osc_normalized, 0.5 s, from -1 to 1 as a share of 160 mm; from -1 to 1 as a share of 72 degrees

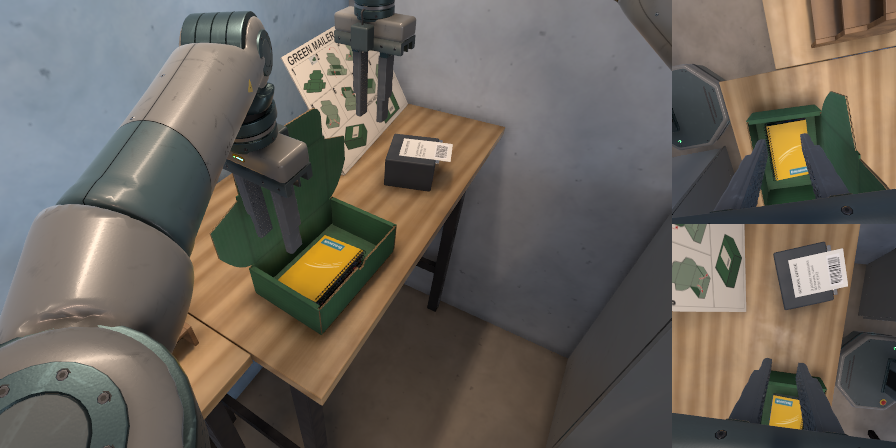R 692 -294 227, 0 0 -100, -100 4 0, 34. L 660 24 184, 0 -9 -100, 100 -3 0, 45. Base. Camera 353 309 574, 43 -60 -67, -83 -56 -3

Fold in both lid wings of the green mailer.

[0.169, 0.283, -0.067, -0.001, 0.003, 0.006, 0.47, 0.421, 0.330, 0.041, -0.276, 0.010, -0.002, 0.47, 0.000, 0.000, 0.000]
